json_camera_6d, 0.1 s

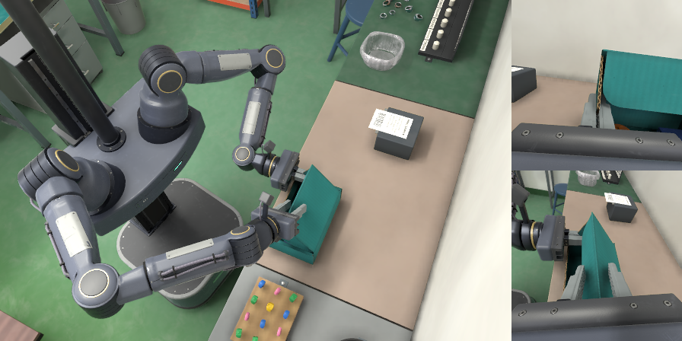R 101 95 1128, 57 -32 76, 82 20 -53, 35. L 173 28 1226, 91 29 -29, -40 79 -45, 2. Base. Camera 1179, -10 -50 -86
{"right": {"position": [0.101, 0.095, 1.128], "rotation": [-0.019, -0.926, -0.377, 0.823, 0.200, -0.532], "gripper": 0.035}, "left": {"position": [0.173, 0.028, 1.226], "rotation": [-0.097, -0.531, -0.842, -0.402, 0.795, -0.455], "gripper": 0.002}, "base": [0.000, 0.000, 0.000]}

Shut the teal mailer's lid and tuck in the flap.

{"right": {"position": [0.103, 0.095, 1.128], "rotation": [-0.019, -0.927, -0.375, 0.820, 0.200, -0.536], "gripper": 0.028}, "left": {"position": [0.172, 0.028, 1.227], "rotation": [-0.083, -0.535, -0.841, -0.408, 0.788, -0.461], "gripper": 0.000}, "base": [0.000, 0.000, 0.000]}
